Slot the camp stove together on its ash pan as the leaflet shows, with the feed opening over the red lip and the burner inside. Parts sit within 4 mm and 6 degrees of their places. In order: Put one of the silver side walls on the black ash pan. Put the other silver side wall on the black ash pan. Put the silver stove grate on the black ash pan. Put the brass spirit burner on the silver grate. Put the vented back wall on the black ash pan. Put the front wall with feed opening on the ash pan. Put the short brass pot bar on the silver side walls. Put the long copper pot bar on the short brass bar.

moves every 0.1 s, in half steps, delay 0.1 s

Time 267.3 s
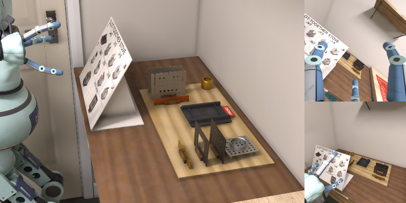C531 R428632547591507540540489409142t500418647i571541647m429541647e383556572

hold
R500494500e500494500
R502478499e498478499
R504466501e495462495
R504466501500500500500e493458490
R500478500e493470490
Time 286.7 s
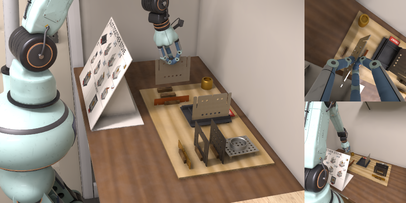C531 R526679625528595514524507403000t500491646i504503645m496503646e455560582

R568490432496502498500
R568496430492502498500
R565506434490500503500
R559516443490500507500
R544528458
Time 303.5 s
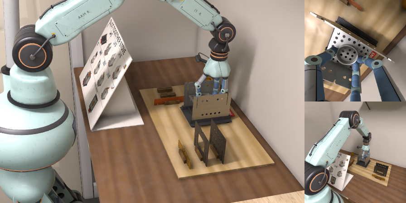C531 R559700590497600500597502523037t500443649i509508647m491507647e488591576

R500528500
R500520500
R500514500
R500510500
R502508500
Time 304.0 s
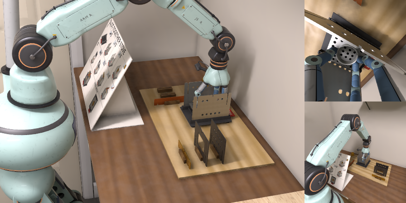C531 R559707590498600501597502523037t500443649i509508647m491507647e490594576

hold
hold
hold
Rt500492499i502498500m498500500
Ri504497500
Rt500492499i504498500
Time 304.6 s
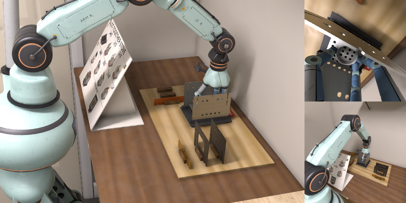C531 R559708590498600500597502523041t500437648i510506647m492506647e490594576

R500500500t500492499i503499500m498500500
Ri499500500
hold
Rt500497500i498501500
Rt500497500
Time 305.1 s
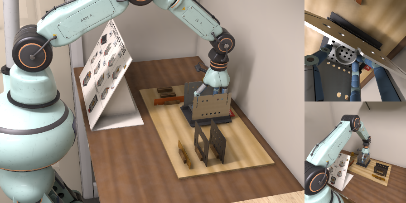C531 R559708590498600500597502523048t500427647i511506647m491506646e490594576

Rt500497500
Rt500497499
Rt500497499
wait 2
Rt500499500
hold
R502498500t500499500
R504498502
R502490504
R502478502
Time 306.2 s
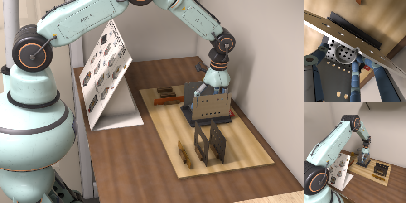C531 R560707591498600500597502523051t500422646i511506647m491506646e490594577

R500462500t500502500
R498446500t500504501
R498440502500494498500t500505501
R498448504500486496500
R499454510502478492500t500503500
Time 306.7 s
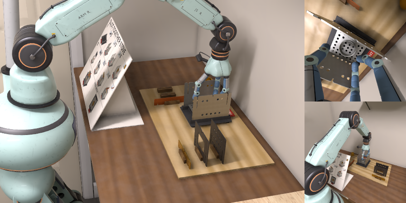C531 R560693591500600500596500528049t500427647i511506647m490506647e485586576

R499456518503472486500
R495456526503466480500
R494458536501460474500
R494464544500454470500
R495472550498450470500
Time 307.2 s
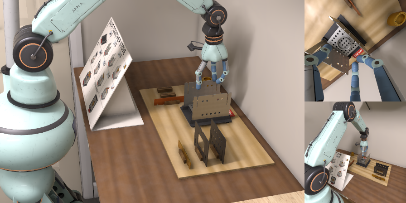C531 R559682598517598504582483555047t500429647i511506647m490506647e475574577

R495482556497448474500
R495490560493446478500
R495494564489442483500
R496500566485440489500
R498506566484438493500
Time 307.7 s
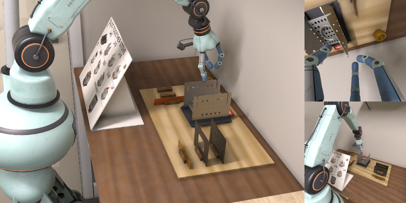C531 R558678615533594512538476589047t500429647i511506647m490506647e470571583

R497512562484440493500
R497516562484440497500
R497520562480442503500
R499522560478444509500
R501526556479446517500
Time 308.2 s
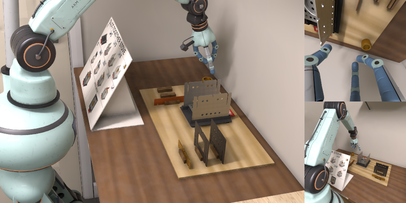C531 R557683633527595512482492598047t500429647i511506647m490506647e474579592

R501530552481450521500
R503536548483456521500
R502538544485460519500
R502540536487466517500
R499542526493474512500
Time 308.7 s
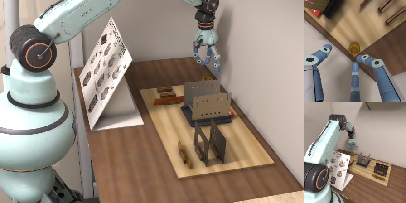C531 R557693646504600501440501580047t500429647i511506647m490506647e484602603

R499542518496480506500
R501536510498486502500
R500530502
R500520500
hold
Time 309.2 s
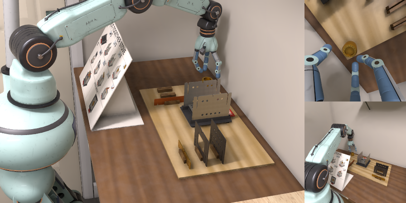C531 R556702649500600499432501573047t500429647i511506647m490506647e486611606

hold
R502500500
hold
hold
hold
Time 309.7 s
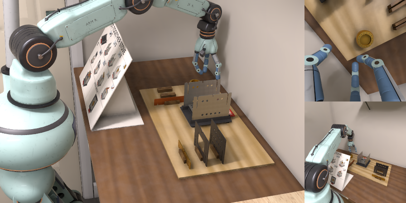C531 R557703649500600500432501573047t500429647i511506647m490506647e486611606

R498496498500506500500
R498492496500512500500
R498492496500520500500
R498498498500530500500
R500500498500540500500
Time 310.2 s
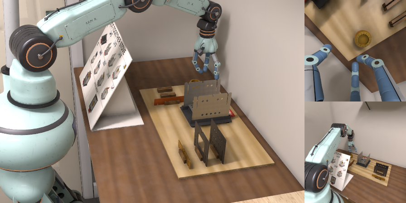C531 R556701648500600500444500583047t500429647i511506647m490506647e486610605

R500500498500546500500
R498498496500554500500
R498498496500560500500
R498500498500560500500
R498500498500560500500
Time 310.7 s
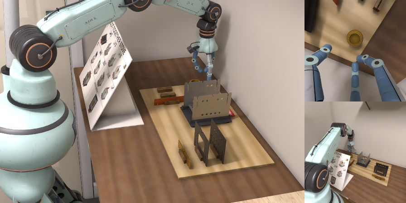C531 R556701647500600500492500600047t500429647i511506647m490506647e486609605

R498500498500562500500
R498500496500562500500
R500500496500560500500
R500500496500556500500
R498500498500550500500
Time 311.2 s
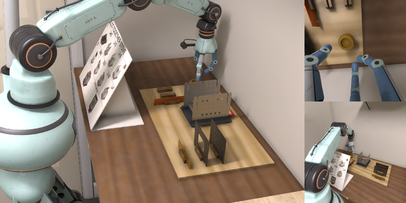C531 R555701646500600500552500585047t500429647i511506647m490506647e486608604

R498500498500544498500
R498502498500536498500
R498502498500526500500
R498506496500516502500
R498508494500508500500
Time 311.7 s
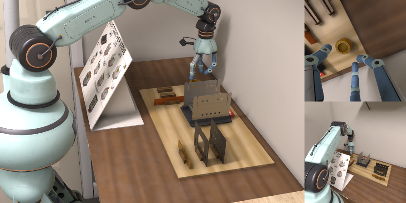C531 R555702646500600500573500568047t500429647i511506647m490506647e485607604

R498506496
R500502500
hold
hold
hold
R492496494
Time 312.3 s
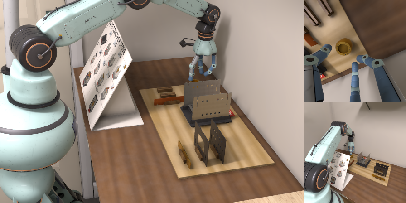C531 R555703646500600500573500568047t500429647i511506647m490506647e485606604

R485492491
R488496493
R494506494
R498506498
hold
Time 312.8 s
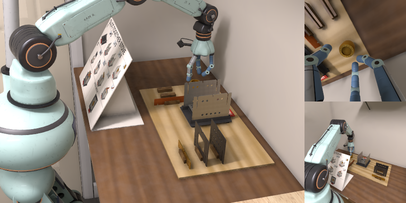C531 R552703644501600500573500568047t500429647i511506647m490506647e484603603

hold
hold
hold
R500510498500500502500
R500518498
R500524498500500502500
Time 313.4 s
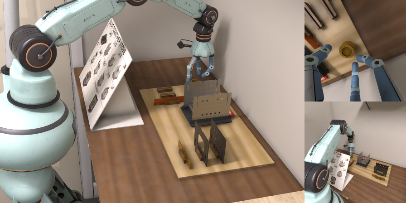C531 R552705644500600500573500568047t500429647i511506647m490506647e485604603

R500524500
R500524500
R500522500
R500518500
R500510500
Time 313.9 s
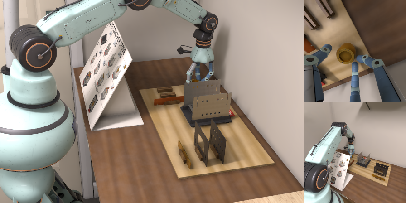C531 R552711644499600500573501568047t500429647i511506647m490506647e486608604

R500504500
hold
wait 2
Rt500509502i498499500m502499500
hold
Rt500509502
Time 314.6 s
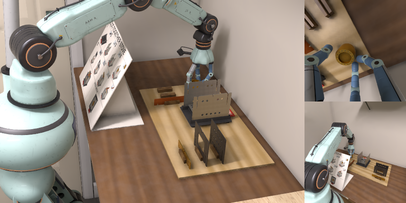C531 R552711644499600500573501568040t500436649i509505647m491505647e486608604

Rt500509501
Rt500509501
Rt500509501
Rt500510500
Rt500510500
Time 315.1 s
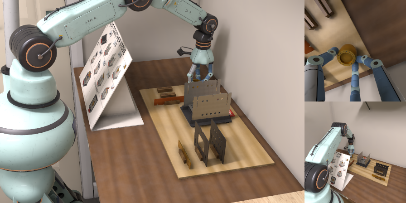C531 R552711643499600500573501568033t500447650i509506647m492506647e486608604

Rt500510500i500498499
Rt500510500m500498500
Rt500510499i501495498m500496499
Ri499495498
R500498500i498494498m500495498
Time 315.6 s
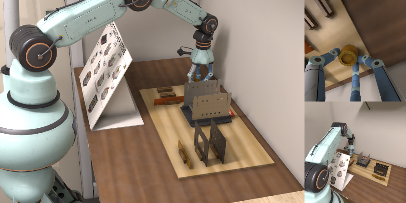C531 R552711644499600500573501568033t500450650i510508647m492507647e486608604

R500484498
R500468496500502500500
R499452486502506496500
R501442476505508490500
R502436464509512483500
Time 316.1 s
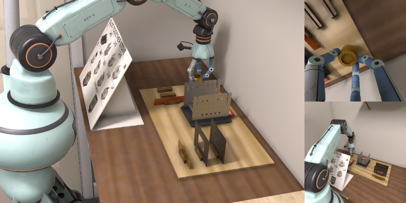C531 R553700640505600503576494565033t500450649i509507647m491507646e483598601

R501434452511514479500
R503432440513518477500
R504434432511522481500
R506436424507524490500
R508442417502524498500
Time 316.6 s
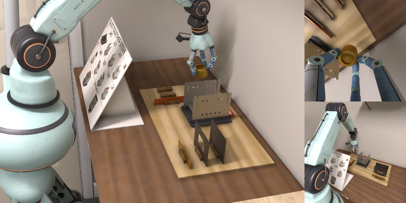C531 R554681621522597510585476547033t500449649i509507647m491507646e473576587

R509452413498524504500
R511460411497524510500
R513476409495522518500
R513496413493520524500
R512522429493516524500
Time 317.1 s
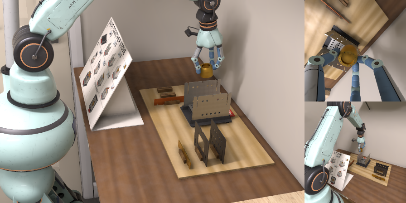C531 R557675599511599503595489530033t500449649i509507647m491507646e474573577

R509544445495514520500
R504554466497510512500
R501552484498506506500
R500540496
R500528500
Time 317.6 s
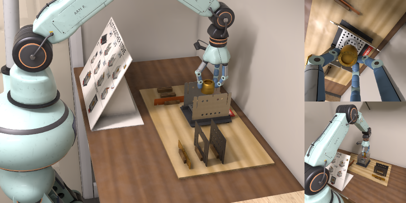C531 R558687591500600500597500523033t500449649i509507647m491507646e483582575

R500514500
hold
hold
hold
hold
R500506498502500502500
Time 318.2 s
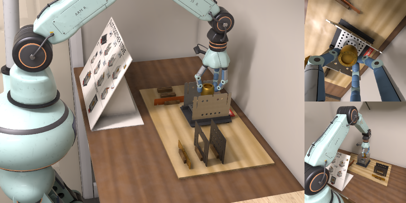C531 R558689591500600500597500523033t500449649i509507647m491507646e483583575

R498516496504500504500
R498524496
R500528498
R500528500
R500528500
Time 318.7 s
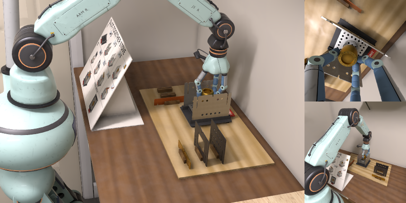C531 R558696590498600502597501523033t500449649i509507647m491507646e486586575

R500524500
R500518500
R500516500
R500516500
R502514500
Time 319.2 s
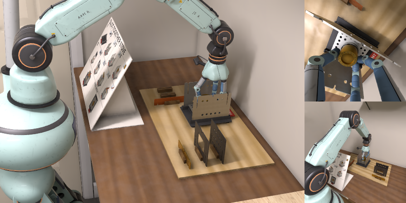C531 R558702590498600502597501523033t500449649i509507647m491507646e487589575

R502512500
R502510500
R500508500
hold
R500502500
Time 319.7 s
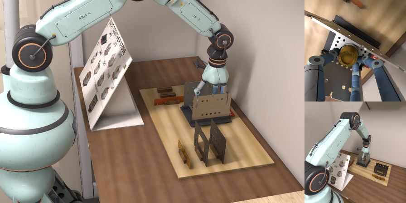C531 R558704590499600502597501523033t500449649i509507647m491507646e488591576

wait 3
Rt500491500i501499500m499499501
Rt500492499m498499500
Rt500492499m499499500
Rt500492499i501499500m499500500
Rt500492499
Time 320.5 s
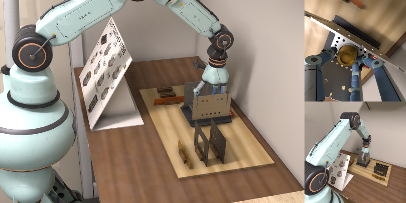C531 R558704590499600502597501523039t500440649i510506647m491506646e488591576

Rt500492499
Rt500493499
Rt500495499m499499500
Rt500496499
Rt500497499
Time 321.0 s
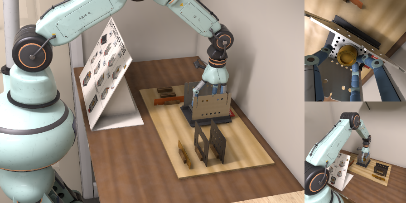C531 R558704590499600502597501523047t500429647i510506647m491505646e488591576

Ri501499500
Rt500498500
hold
Rm499499500
R502498500t500498500i501499500
R504496500
R504488500t500498500
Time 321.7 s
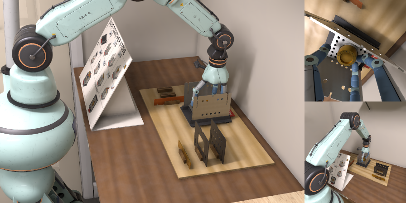C531 R558704590499600502597501523049t500425647i511505647m490505646e488591576

R502476500t500498500
R500460500t500498500
R500446500t500498500
R500440500t500499500
R500438502t500503500m499500500
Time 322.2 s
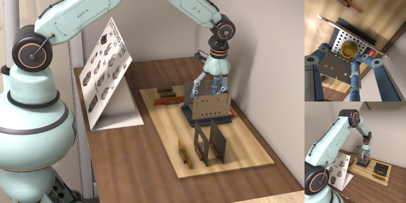C531 R559692590499600502597501523051t500422647i512505647m490504646e485585575

R500448502t500503500
R500458500t500503500
R500474500t500504500
hold
R500500500
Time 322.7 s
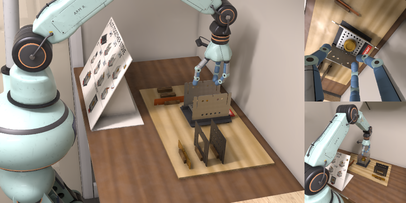C531 R559682590499600502597501523048t500429647i512505647m489504646e482581574

hold
Rt500506500i505503500m495504500
R500492500t500522500i509507500m490508500
R500478500
R497466490502500496500t500517500i506505500
R497462474502500492500t500512500
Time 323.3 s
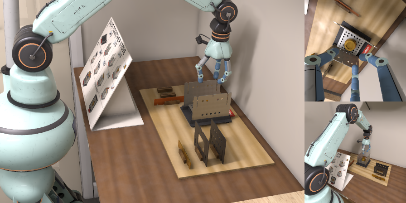C531 R558678590500600503597500523047t500451647i520511647m480512646e480579574

R496470462503500486500t500512500
R495480452503500480500t500512500
R493488446501502474500t500513500
R493494442500502468500t500513500
R492500430498500468500t500502499i497499499m503498499
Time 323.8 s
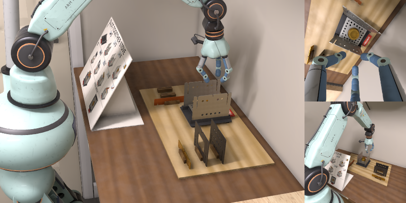C531 R558673576521598504595478522036t500470647i521512647m479512647e469567567

R491506416495500474500t500500499i500500499m500499500
R493510406493502488500t500503499i498499499m502499499
R495516400494502500500t500509499i495497498m505497498
R497518410501500514500t500510497i491495496m509495496
R500518428507498526500t500500501i502501501m498502501
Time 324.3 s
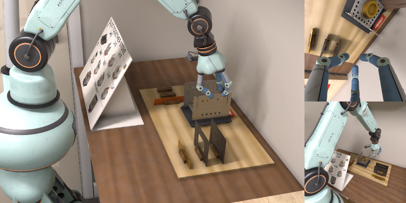C531 R556676549526597502594475522020t500479645i514508644m486508644e467565558

R503518442512498531500t500498501
R501518450516498531500
R500520456518498529500
R500522460515498523500
R500528466511498517500m499500500
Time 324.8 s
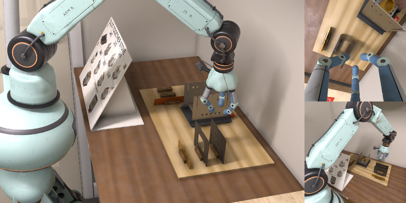C531 R555681538501599516597495522031t500476646i520512647m480512646e480578547

R500534472509500512500
R501532482504500506500
R502528492
R500518498500500500500
hold
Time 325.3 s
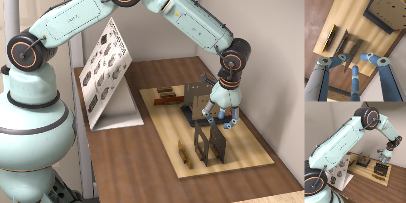C531 R555689533495598520597500523032t500476646i520512647m479512646e485585543

hold
hold
hold
R502512498t500504500i496498500m504498500
R502524496
R502528496t500504500i496497500m504498500
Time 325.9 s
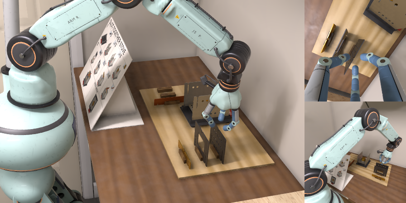C531 R555692533495598520597500523027t500478646i518511647m481511646e485587542

R502524496t500504500i496497500m504497500
R502522498t500504500i496497500m504497500
R502520500t500504500i495498500m504497500
R500514500t500504500i495498500m504498500
R500510500t500504501i495498500m504498500
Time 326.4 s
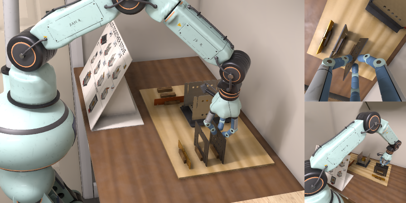C531 R556697532496598520597500523014t500484646i512507647m487507647e487590542

R500506500t500504501i495497500m504498500
R500504500t500504500i495497500m504498500
Rt500506500i495497500m504497500
Rt500506500i495497500m504497500
Rt500500499i500499499m505497500
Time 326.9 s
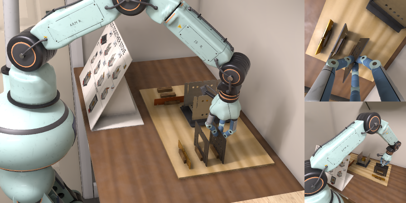C531 R556698532496598520597500523003t500490648i506505648m491505647e488590542

Rt500504498i495496497m504497498
Rt500510495i488492492m510494493
Rt500515492i482489488m516491488
R500498500t500516491i481488486m517490487
R500484500
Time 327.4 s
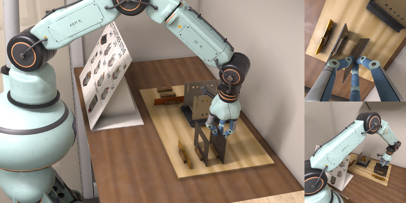C531 R556698532495598520597500523000t500491647i505504647m494504646e488590542

R500466502
R496450506498500498500
R495442512496500494500
R491444523491500486500
R490448531487502481500
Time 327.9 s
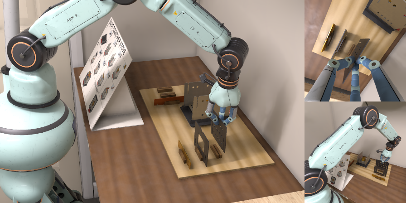C531 R555686535501599516597495523000t500491647i505504647m494504646e481580545

R486448537485502475500
R482448543482502471500
R479446555484502471500
R478442567487502475500
R476442575493502486500
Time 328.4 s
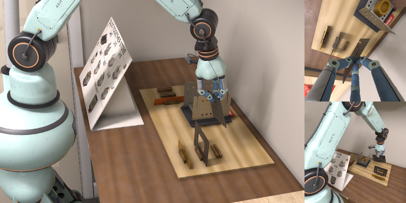C531 R551670549527596501594474523000t500491647i505504647m494504646e462561557

R474444582502500498500
R475450585509498510500
R475458585513498517500
R478468581513498525500
R482480575514496531500
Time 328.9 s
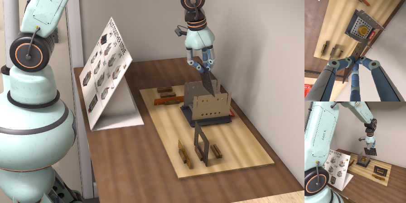C531 R544658572518598508596481522000t500491647i505504647m494504646e454557564

R486494569512498531500
R485506561510498528500
R487526547507498518500
R492540530503498510500
R497538516
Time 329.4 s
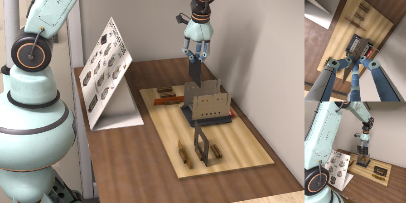C531 R539662587497599514597499523000t500491647i505504647m494504646e462562568

R500528504
R500514498
hold
R500500500
hold
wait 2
